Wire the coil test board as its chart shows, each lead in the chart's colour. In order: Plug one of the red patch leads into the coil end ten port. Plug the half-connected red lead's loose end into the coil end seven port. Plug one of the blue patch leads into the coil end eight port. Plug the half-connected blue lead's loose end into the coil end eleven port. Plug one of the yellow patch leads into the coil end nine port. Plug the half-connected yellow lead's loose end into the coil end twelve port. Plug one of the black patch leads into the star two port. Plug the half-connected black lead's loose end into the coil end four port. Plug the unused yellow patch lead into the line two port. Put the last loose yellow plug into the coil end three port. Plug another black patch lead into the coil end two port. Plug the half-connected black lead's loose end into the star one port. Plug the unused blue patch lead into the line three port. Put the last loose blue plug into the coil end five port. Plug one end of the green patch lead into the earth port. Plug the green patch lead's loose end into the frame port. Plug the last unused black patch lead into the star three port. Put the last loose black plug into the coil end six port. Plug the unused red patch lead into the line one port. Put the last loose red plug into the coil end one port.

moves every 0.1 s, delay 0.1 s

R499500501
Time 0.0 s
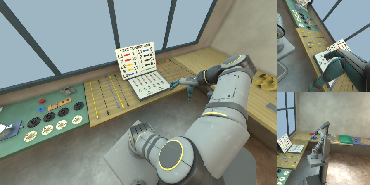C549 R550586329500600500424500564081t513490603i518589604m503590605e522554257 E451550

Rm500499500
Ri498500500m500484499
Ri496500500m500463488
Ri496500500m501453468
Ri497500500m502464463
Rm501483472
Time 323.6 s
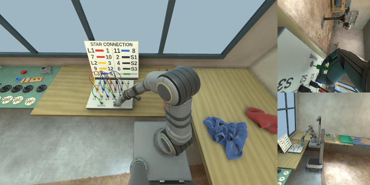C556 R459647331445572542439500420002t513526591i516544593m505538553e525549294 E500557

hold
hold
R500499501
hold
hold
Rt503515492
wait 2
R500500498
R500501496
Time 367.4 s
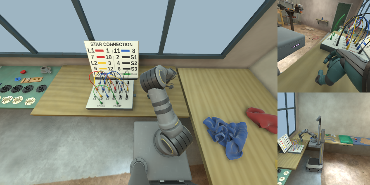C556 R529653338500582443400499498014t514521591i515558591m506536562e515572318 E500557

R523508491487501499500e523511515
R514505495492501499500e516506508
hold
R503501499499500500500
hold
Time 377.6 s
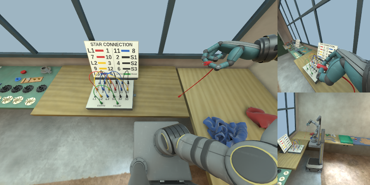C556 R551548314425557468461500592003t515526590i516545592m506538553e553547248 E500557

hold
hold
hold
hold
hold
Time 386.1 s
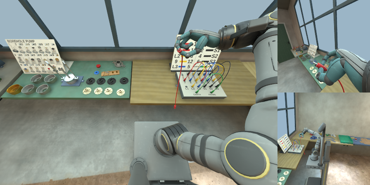C556 R530547330424558469453486587003t517526591i518544592m506538553e551546252 E500557

R448507549506493505500t501510495
R450510551505493504500t501511494i502488492
R452513552505492504500t500512494
R456519553505491504500
R461525552505490503500
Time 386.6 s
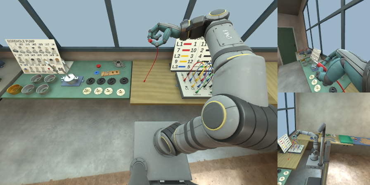C556 R508551351425556464444475579002t518526590i516544592m506538553e546543269 E500557

R471534549505489502500
R482541544506489500500
R497549536507489497500t500509496i502489493
R511553527509489495500t500508496i502491494
R525555517511491492500t500509496i502489493
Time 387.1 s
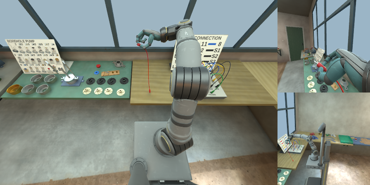C556 R498568369432559457432469566002t518526590i516544592m506538553e533548296 E500557

R536554509512493491500t500510495i503488492
R544552501513495489500t500511494i503487491
R548550497514496488500t499509496i502489493
R551547495515498486500t500510495i503488492
R553545494516499486500t500511494i503488491
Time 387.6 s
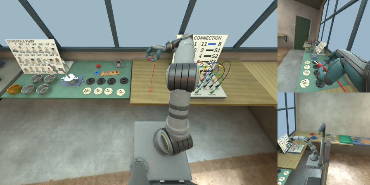C556 R515592372445576464421468553002t517526590i516544592m506538553e534554306 E500557

R555543493517500485500
R556542493518501484500
R556541493519502483500e505499498
R557540494520503482500
R557539495520504482500
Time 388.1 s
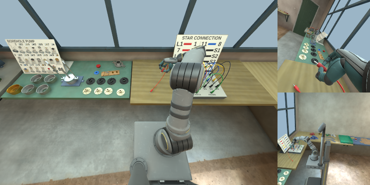C556 R540611371464593488416473547002t518526590i516544592m506538553e537554306 E500557

R556537496520504482500
R551534497519504482500
R544529497517503484500
R533521498512502488500t499511495i503487491
R523514499508502492500
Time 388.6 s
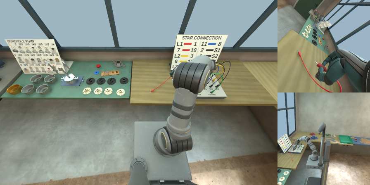C556 R563627370488598518413481545002t518526590i516544592m506538553e540553305 E500557

R512507500504501495500t498507497i502491494
Rt498503498i501494496
Rt499503498
hold
hold
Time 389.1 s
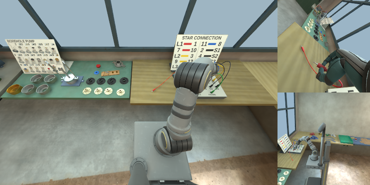C556 R567629370494597523412484545003t516526590i516545592m506538553e541554306 E500557

hold
hold
hold
R500499500
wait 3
R504502501502500499500
R509505501504501497500
R518511501508502493500
R526516501511502489500
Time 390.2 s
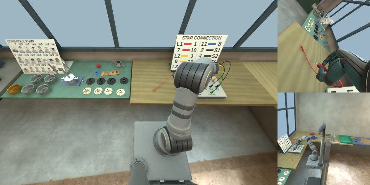C556 R568630371495597525412484545003t516526590i516545592m506538553e541554306 E500557

R535521501514503486500
R540524501516503484500
R540525501516504484500
R537522501516503485500t499504498i502491495
R531520502514503486500t499506497i502490494
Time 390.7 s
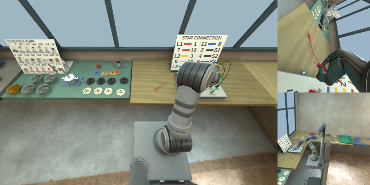C556 R583638372514589544412492546003t516526590i516545592m506538553e545555308 E500557

R527516502512502488500t499505498i502491495e508510511
R523514502510502489500t500503498i502493496
R519511502508501491500
R514508502506501493500
R509505501504501496500i498493495
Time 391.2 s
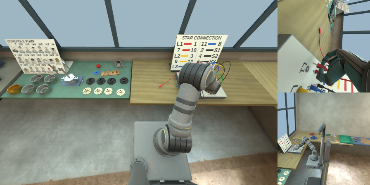C556 R595645373530575558412499548003t515526591i520544592m506538553e549560312 E500557

R505502501
R502501500501500499500
hold
hold
Rt503504498i496493495
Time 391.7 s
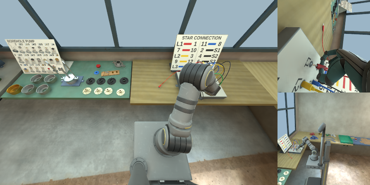C556 R598647374534572561412500548002t514526591i522543592m506538553e550561314 E500557

R500500501
R499502504
R498504506
R498505506i500494496
R499504505
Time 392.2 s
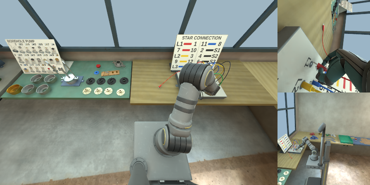C556 R598647375534572561412500548003t516525591i517544592m506538553e550561314 E500557

R500503503
R500503501
R500504500
R500504499
R501503497
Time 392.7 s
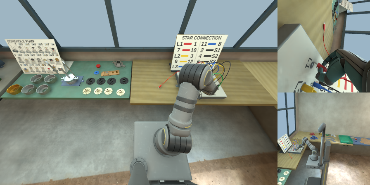C556 R597649376534572561412500548003t517525591i516544591m506538553e550563315 E500557

R501502495t500505497
R501502494t501506497i502492496
R501503494t501508496i502491494
R501502496t501509496i502489494
Rt501510495i503488493
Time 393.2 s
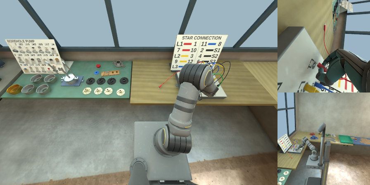C556 R598650374534572561412500548003t516526590i516544591m506538553e551562315 E500557

Rt501511494i503487491
hold
hold
R501498500
R501496500
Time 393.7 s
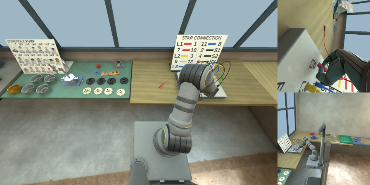C556 R598650374534572561412500548002t516526590i516544591m506538553e551562315 E500557

R500494500t501509496i503489493
R500493500t500505498i502493496
Rt499503498i501494496
hold
Ri498493495
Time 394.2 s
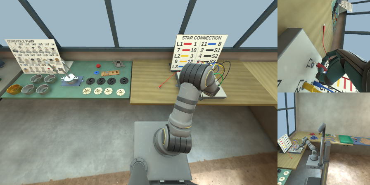C556 R598648374534572561412500548003t516526591i519544592m506538553e550561314 E500557

Rt501503498i501493496
hold
hold
R502500504
R505501509
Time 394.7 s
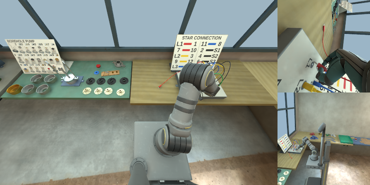C556 R598648374534572561412500548003t517526590i516545592m506538553e550561314 E500557

R506502511
R505503509
R503503505
R501503502
R500503501
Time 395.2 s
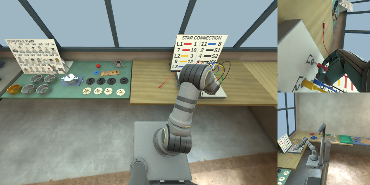C556 R599649377534572561412500548003t517526590i516545592m506538553e551563316 E500557

R499504500
R498503497501500500500
R496502494502500499500
R495502491504500498500t500505498i502492495
R494502490504500497500t501506497i502491494
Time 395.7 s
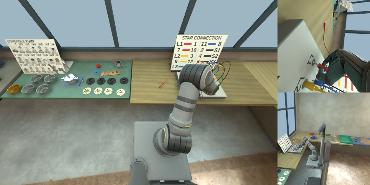C556 R599649376534571562412500548003t516526590i516545592m506538553e551564316 E500557

R495502492503500498500t501508496i502489493
Rt501509495
Rt502510495i503487491
Rt502511494i503486490
hold
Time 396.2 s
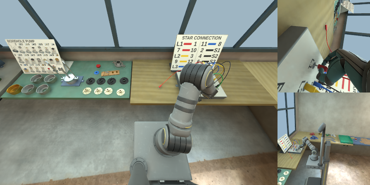C556 R597649374536568564412500548003t515526590i516545592m506538553e551562314 E500557

hold
R501503498t502514493i504485489
R501505497t502517490i504482485
R502508497i505482485
R501509498t503520489i505480484
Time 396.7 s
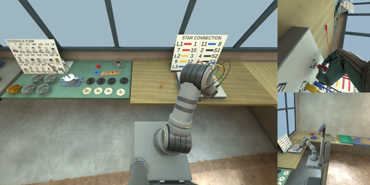C556 R598650373536568565412500548003t515526590i516545592m506538553e551562315 E500557

R500510499t503519489
R499509500
R500510498
R501508497
R503507497
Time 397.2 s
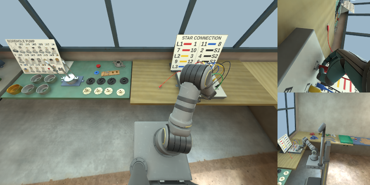C556 R597653373536567565412500548002t514526590i516545592m506538553e552564316 E500557

R504506499
R504506501
R503506502
R502506502
R501505500
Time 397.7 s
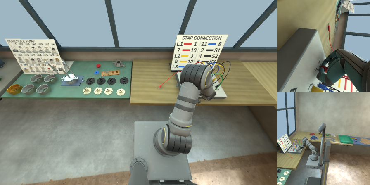C556 R598654373535568565412500548002t515527590i515546593m506538553e553565317 E500557

hold
hold
hold
R501503500t502513494i504485489
R501501500t501503499i501496498
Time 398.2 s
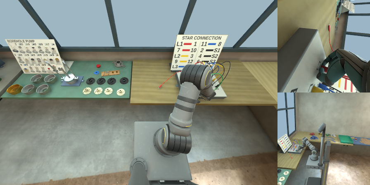C556 R598654373536567565412500548002t515527590i515546593m506538553e553565317 E500557

R501500500t500499500i500501500
Rt500498500i500502500
Rt500497500i500502500
R501499500t500497500i500502500
R502494501t500494500i499509499m500499502
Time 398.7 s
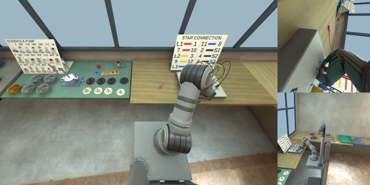C556 R598654373536568564412500548005t515525590i515547593m506538553e552564316 E500557

R503488502t499497500i498511499m500500505
R502488502t499500500i499507499m500500505
Rt500503500i500502500m500500505
Ri500499500m500500504
Rm499499504
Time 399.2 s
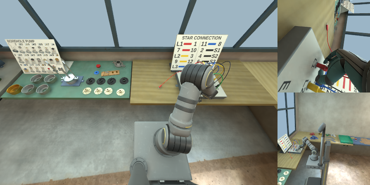C556 R598651373536568564412500548013t514522590i514557592m506538558e552563315 E500557

Ri500499500
Rm500499503
Ri500498500m500500502
R501502502t500504500i501495500
R501504504i501495500
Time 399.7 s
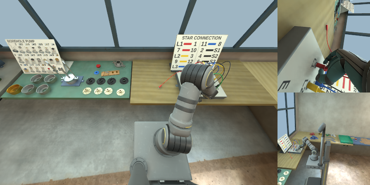C556 R598650373536568564412500548010t515524590i514556592m505536562e552563315 E500557

R501504504t500504500i501495500
Ri501495500
Rt500497500i500495500
Ri500495500
Rt500500499i500498499
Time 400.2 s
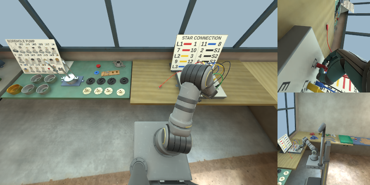C556 R598651374536568564412500548004t515526591i516548592m505537561e552563316 E500557

R502502502t501509496i502493495m500500499
Rt502516493i503487491m500500497
Rt502518491i503485489
Rm500500498
Rt502518491i503485490m500500498
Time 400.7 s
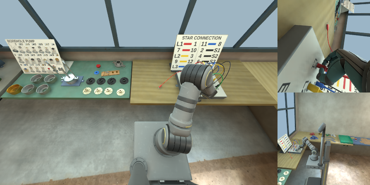C556 R598651374536568564412500548002t515526590i516545591m505537559e552563316 E500557

Rm500500498
Rm500500498
R502503501t502519489i504482487m500500498
R501506500i504482486m500500498
R501507498m500500498
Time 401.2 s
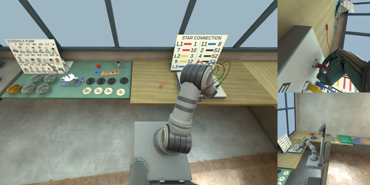C556 R598651374536568564412500548002t515527590i516546591m505538556e552563316 E500557

R501508496t503519489m500500498
R503507496
R506507497
R506508499
R505508502
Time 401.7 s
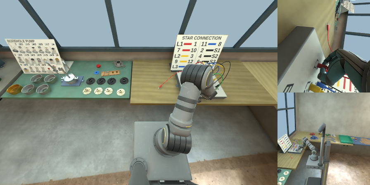C556 R599652373535567565412500548001t513528589i515547592m505538554e553564316 E500557

R504508502
R503509500
R502509499
Re499505505
hold
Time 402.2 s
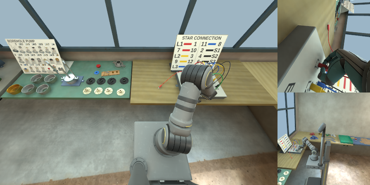C556 R599653374536567565412500548001t513529588i515547592m505538553e553564317 E500557

hold
hold
R502504499
R502501499
R502499499
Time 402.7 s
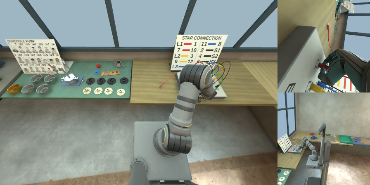C556 R599653374536567565412500548001t513529588i515547592m505538553e553565317 E500557

R502498499
hold
R502499499
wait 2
Rt501509496i502489494
R501499498t499500500i500499500
R501498498t500499500i500501500
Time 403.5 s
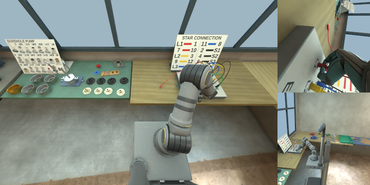C556 R599652373536568564412500548001t514529589i516547592m505538553e552564316 E500557

R501498498t500498500i499501499
R500498498t500498500i500501499
R500498498t500497500i500501499
R499497497t499492501i499508499m500499503
R498496496t500495501i499509498m500500505
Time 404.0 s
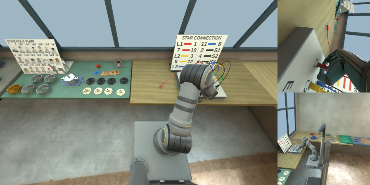C556 R599652373536568564412500548005t514527589i515551593m505538553e552563316 E500557

R496493493m500500505
R494490491i500502500m500500505
R490489490499501503500i500499501m500499504
R485490492496503506500
R479493497493505511500m500500502
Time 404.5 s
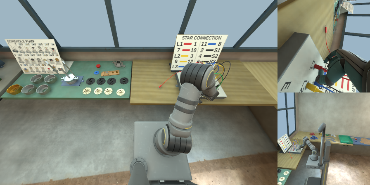C556 R597648369536568564413500549014t514522590i514559591m505537560e550560312 E500557

R474497502490507516500
R470502507487509520500
R468505511485510522500
R466506515485510523500
R466506517485509523500
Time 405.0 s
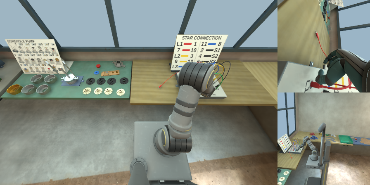C556 R585648370524584549420489559013t514522590i514558592m505537562e546556309 E500557

R466506519484508523500
R466506521483506523500
R466506523482504522500
R465506524481501521500
R465507524480498520500
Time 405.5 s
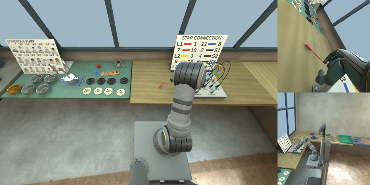C556 R569651377497597524433480571013t514522590i514558592m505537562e543560313 E500557

R464508524478495519500
R464509522476493518500
R465509519474492516500
R470507516473493515500
R476505514473495515500
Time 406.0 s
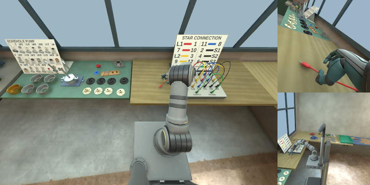C556 R552655385470595489432487572013t514522590i514558592m505537562e543572324 E500557

R484503512475499515500
R490501509479501513500
R496500506485503510500
R499499504490503508500
hold
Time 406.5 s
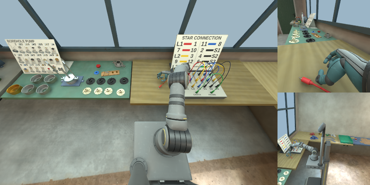C556 R544656389454577456431500572013t514522590i514558592m505537562e549589331 E500557

hold
hold
R500499500500500500500
hold
hold
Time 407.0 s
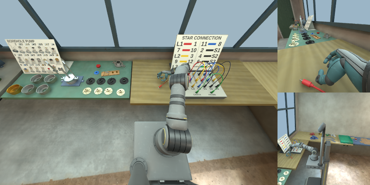C556 R544655390450573454432500574013t514521590i514558592m505537562e551592332 E500557

Rt500499501
R502501496t500497501i500502500
R504503491501500499500
R507505482502500497500t500498500
R509507476503499496500
R508510475503499497500
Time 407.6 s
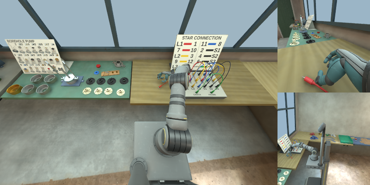C556 R545656387451574455432500574017t514519591i514560592m505537562e550590331 E500557

R505512478503499497500
R502511486
R500508492
R499505497
hold
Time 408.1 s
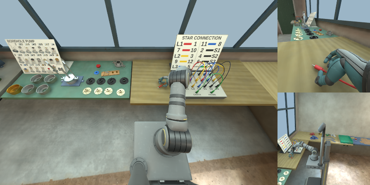C556 R548661379454578457432500573017t514519591i514560592m505537562e548585330 E500557

hold
hold
R494506500497501503500t500503500i500497500
R490512500495503506500t501505500i501495500
R490514500495503506500i501495500
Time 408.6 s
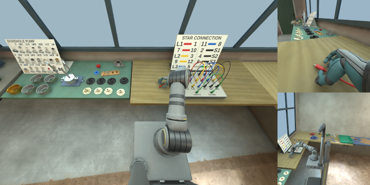C556 R546662379453576456432500574015t514520591i514559592m505537562e547585330 E500557

R495511499i500495500
Rt500502500i500495500
R500503500i500495500
Rt499502500i500495500
Rt499503500i500495500
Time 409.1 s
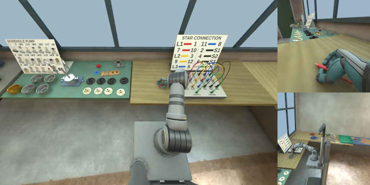C556 R544665379448573455434500575007t515524591i515552592m505537562e548589331 E500557

Rt499504500i500495500
Rt499504500i500495500
Rt499499500i500499500
Rt500503498i501497498m500500499
Rt500508496i502493496m500500497
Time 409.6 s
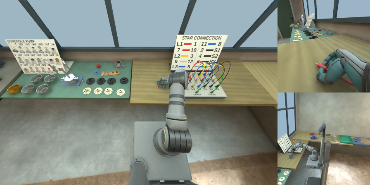C556 R544665379448573455434500575004t516526591i515548592m505537562e548589331 E500557

Rt500511495i502491495
Rm500500497
R500501499t500511496i501490495
R500498499m500500497
R500494499
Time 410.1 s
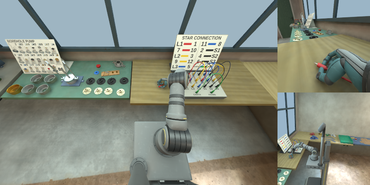C556 R544665378448573455434500575003t516527590i516546591m505538559e548589331 E500557

R501491500i502491495m500500498
R500489500t500507497i501494496m500500498
Rm500500498
R500496500t500504499i501496498m500500498
Rm500500498
